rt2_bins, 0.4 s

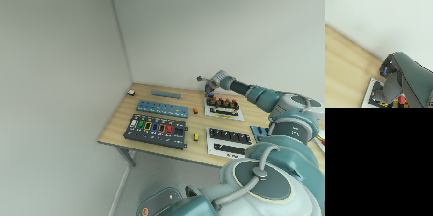R 544 -576 72, 0 1 -100, 77 -63 -1, 17, tips 17 25 107, 17 69 108, 7 43 75, -10 40 66, -21 39 60. Base. Camera 124 -38 608, 60 -27 -75, -41 -91 0

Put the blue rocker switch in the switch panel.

0 135 71 116 127 127 126 211 128 128 128 128 128 128 128 128 128 128 128 128 128 128 128 128 128 128
